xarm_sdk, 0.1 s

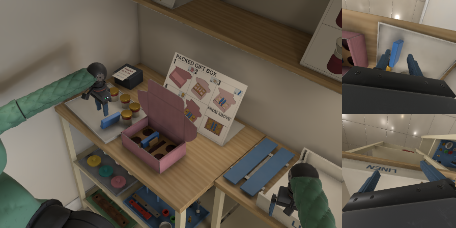R 597 -677 136, 0 0 -100, -1 100 0, 110. L 890 201 118, 0 0 -100, 46 89 0, 46. Base. Camera -239 -563 1225, 71 27 -65, 36 -93 0
right.set_servo_cartesian([597.2, -676.7, 135.8, 179.9, -0.3, -179.7])
right.set_gripper_position(850)
left.set_servo_cartesian([889.8, 200.7, 117.9, -179.8, 0.1, 152.5])
left.set_gripper_position(359)
base.move(0.0, 0.0, 0.0)

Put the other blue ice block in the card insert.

right.set_servo_cartesian([597.3, -677.1, 135.4, 179.8, -0.3, -179.7])
left.set_servo_cartesian([893.8, 183.4, 127.5, -180.2, 0.2, 152.1])
